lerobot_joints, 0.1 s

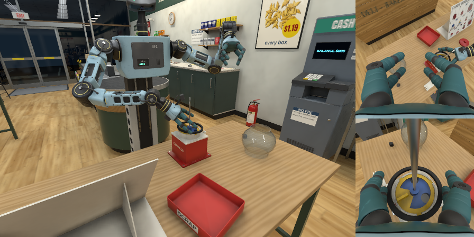R joints 38 34 -64 104 49 -39 89, 493 34 182, 40 69 -60, 86 -50 0, 112, tips 19 -68 130, 19 68 130, -19 68 130, -19 -70 130. L joints 37 56 -4 119 -102 88 -89, 513 261 461, 60 -42 -68, -57 -82 0, 40, tips 19 28 131, 19 -28 131, -19 -28 131, -19 28 131. Torso joints 772. Base. Camera 1100 -418 519, -78 49 -38, 53 85 -1
{"right_j1.pos": 38.0, "right_j2.pos": 34.1, "right_j3.pos": -64.4, "right_j4.pos": 103.6, "right_j5.pos": 48.9, "right_j6.pos": -38.5, "right_j7.pos": 88.9, "right_grip.pos": 100, "right_thumb_x.pos": 18.6, "right_thumb_y.pos": -67.8, "right_thumb_z.pos": 130.1, "right_index_x.pos": 18.6, "right_index_y.pos": 67.7, "right_index_z.pos": 129.9, "right_middle_x.pos": -18.6, "right_middle_y.pos": 68.4, "right_middle_z.pos": 129.7, "right_ring_x.pos": -18.6, "right_ring_y.pos": -69.5, "right_ring_z.pos": 129.7, "left_j1.pos": 36.9, "left_j2.pos": 56.0, "left_j3.pos": -3.7, "left_j4.pos": 118.6, "left_j5.pos": -101.8, "left_j6.pos": 87.7, "left_j7.pos": -88.7, "left_grip.pos": 36, "left_thumb_x.pos": 18.6, "left_thumb_y.pos": 28.2, "left_thumb_z.pos": 130.8, "left_index_x.pos": 18.6, "left_index_y.pos": -27.9, "left_index_z.pos": 130.8, "left_middle_x.pos": -18.6, "left_middle_y.pos": -27.9, "left_middle_z.pos": 131.2, "left_ring_x.pos": -18.6, "left_ring_y.pos": 27.8, "left_ring_z.pos": 130.9, "t1.pos": 771.8, "forward.pos": 0.0, "left.pos": 0.0, "turn_left.pos": 0.0}

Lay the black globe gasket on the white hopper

{"right_j1.pos": 36.3, "right_j2.pos": 35.3, "right_j3.pos": -64.2, "right_j4.pos": 103.7, "right_j5.pos": 49.2, "right_j6.pos": -34.6, "right_j7.pos": 87.5, "right_grip.pos": 100, "right_thumb_x.pos": 18.6, "right_thumb_y.pos": -68.4, "right_thumb_z.pos": 130.2, "right_index_x.pos": 18.6, "right_index_y.pos": 68.4, "right_index_z.pos": 129.6, "right_middle_x.pos": -18.6, "right_middle_y.pos": 51.4, "right_middle_z.pos": 135.7, "right_ring_x.pos": -18.6, "right_ring_y.pos": -50.5, "right_ring_z.pos": 134.7, "left_j1.pos": 36.9, "left_j2.pos": 56.0, "left_j3.pos": -3.7, "left_j4.pos": 118.6, "left_j5.pos": -101.8, "left_j6.pos": 87.7, "left_j7.pos": -88.7, "left_grip.pos": 35, "left_thumb_x.pos": 18.6, "left_thumb_y.pos": 28.2, "left_thumb_z.pos": 130.8, "left_index_x.pos": 18.6, "left_index_y.pos": -27.5, "left_index_z.pos": 131.2, "left_middle_x.pos": -18.6, "left_middle_y.pos": -27.8, "left_middle_z.pos": 131.2, "left_ring_x.pos": -18.6, "left_ring_y.pos": 27.8, "left_ring_z.pos": 131.0, "t1.pos": 771.8, "forward.pos": -0.1, "left.pos": 0.1, "turn_left.pos": 0.0}
